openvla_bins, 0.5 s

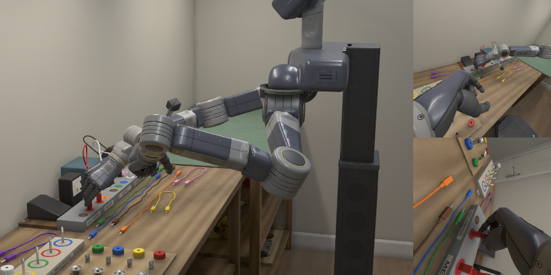R -348 190 1846, -56 75 36, -32 21 -92, 0, tips 3 42 120, 16 56 125, 6 44 67, -10 41 60, -21 40 53. L -112 77 1544, 40 54 74, 83 13 -54, 13, tips 15 -27 125, 15 -67 125, 6 -43 74, -10 -40 66, -21 -39 59. Base. Camera 681, 0 -97 -24

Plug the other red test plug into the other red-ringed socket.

133 106 117 126 128 131 50 133 119 129 128 133 128 128 128 131 128 128 130 128 128 131 128 128 128 128 128 128 35 128 128 128 128 128 128 128 128 128 128 128 128 128 128 128 128 128 128
